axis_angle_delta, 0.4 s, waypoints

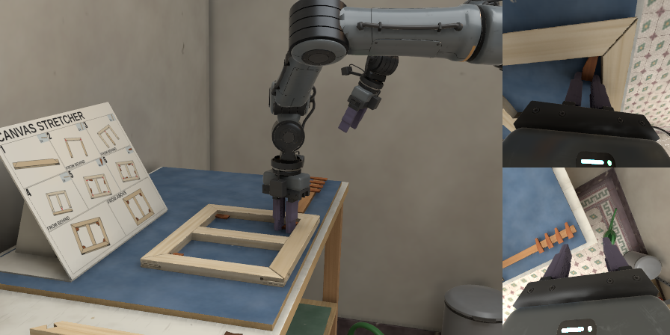R 577 -210 181, 43 3 -90, 8 -100 0, 60. L 487 265 26, 0 1 -100, -100 -6 0, 19. Base. Camera -166 1288 460, 57 -78 -24, -81 -59 1

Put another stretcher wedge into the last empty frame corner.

left position: 0.0 0.4 0.3; gripper: 3.4
base: 0.0 0.0 0.0
